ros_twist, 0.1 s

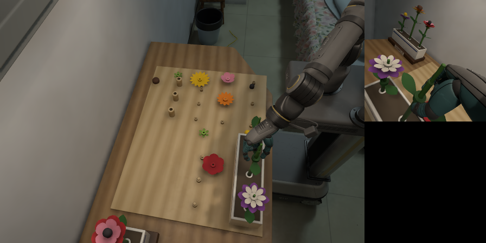R 317 422 218, -8 32 -94, 95 32 3, 17, tips 13 18 104, 13 61 105, 6 36 61. Base. Camera 415 735 878, 16 -51 -85, -98 -18 -7

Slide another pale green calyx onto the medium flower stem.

twist: {linear: {x: -0.004, y: 0.001, z: 0.027}, angular: {x: 0.00, y: 0.00, z: 0.00}}
gripper: {position: 0.017}
thumb: {thumb_x: 0.000, thumb_y: 0.000, thumb_z: 0.000}
index: {index_x: 0.000, index_y: 0.000, index_z: 0.000}
middle: {middle_x: 0.000, middle_y: 0.000, middle_z: 0.000}
cmd_vel: {linear: {x: 0.000, y: 0.000}, angular: {z: 0.00}}
